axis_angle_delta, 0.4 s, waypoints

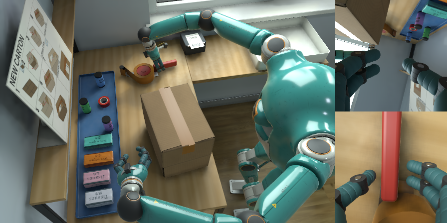R 548 -496 37, -23 -9 -97, -34 94 0, 41, tips 0 -29 145, 12 29 147, -12 29 146. L 631 177 310, 7 -87 -49, 95 20 -22, 30, tips 0 24 145, 12 -22 147, -12 -23 147. Base. Camera 517 609 1144, 0 -58 -81, -100 3 -2

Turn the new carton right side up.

right position: -1.3 -0.4 8.7; rotation: -0.01 -0.93 -0.37 0.2; gripper: 4.2; thumb: 0.0 0.0 0.0; index: 0.0 0.0 0.0; middle: 0.0 0.0 0.0
left position: 0.0 0.0 0.0; gripper: 3.0; thumb: 0.0 0.0 0.0; index: 0.0 -0.1 0.0; middle: 0.0 0.0 -0.1
base: 0.0 0.0 0.0
